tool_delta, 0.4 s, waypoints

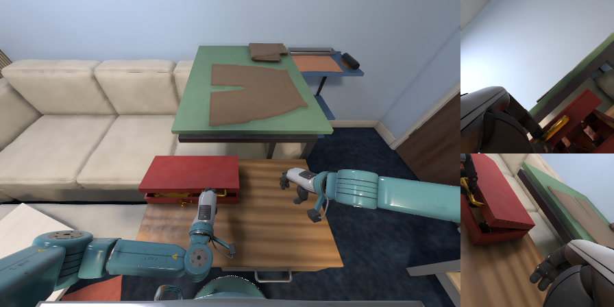R 194 499 254, 0 100 0, -42 0 91, 40, tips 15 19 124, 21 74 125, 4 74 125. L -62 546 272, 0 72 70, 0 70 -72, 0, tips 15 -38 123, 18 -49 124, 6 -45 63. Base. Head 0 50. Camera 1351, 0 77 64, 100 0 0

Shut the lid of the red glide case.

R500500500500500500501t500500500i500500500m500500500 L500526516506499500500t501491497i501508496m500500500
